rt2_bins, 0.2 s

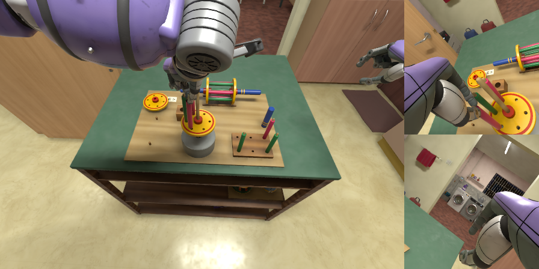R 597 -411 275, 55 15 -82, 79 21 57, 17, tips 15 24 124, 15 69 125, 6 44 74, -10 40 66. L 482 53 265, 4 3 -100, -86 -51 -5, 0, tips 15 -38 124, 16 -55 125, 6 -45 63, -10 -43 56. Base. Head 3 53. Camera 159 4 548, 60 3 -80, 5 -100 0

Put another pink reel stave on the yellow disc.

0 128 128 128 128 128 128 208 128 128 128 128 128 128 128 128 128 128 128 128 128 128 128 128 128 128 255 128 128 128 128 128 128 128 128 129 128 128 128 128 128 128 128 128
